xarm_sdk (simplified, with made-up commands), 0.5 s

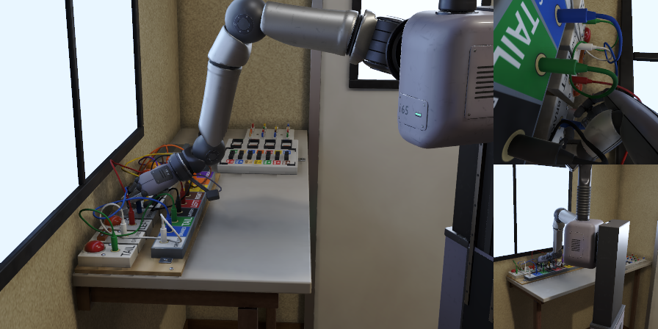R 518 -429 39, 39 -54 -75, 89 44 14, 11, tips 15 23 91, 15 56 91, 6 37 62, -8 34 58. Base. Camera 769 974 543, -32 -90 -28, -94 34 0
arm.set_servo_cartesian([518.3, -429.1, 39.0, 169.6, 40.7, 109.8])
arm.set_gripper_position(112)
arm.move_thumb(14.6, 23.1, 90.7)
arm.move_index(14.5, 55.8, 91.4)
arm.move_middle(5.7, 36.7, 62.2)
arm.move_ring(-8.1, 33.5, 57.9)
base.move(0.0, 0.0, 0.0)

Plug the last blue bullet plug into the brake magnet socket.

arm.set_servo_cartesian([504.3, -400.8, 95.5, 169.6, 40.7, 109.8])
arm.set_gripper_position(109)
arm.move_thumb(14.5, 23.3, 90.7)
arm.move_index(13.9, 56.4, 91.3)
arm.move_middle(4.7, 36.7, 62.2)
arm.move_ring(-9.1, 34.1, 56.8)
base.move(0.0, 0.2, 0.0)
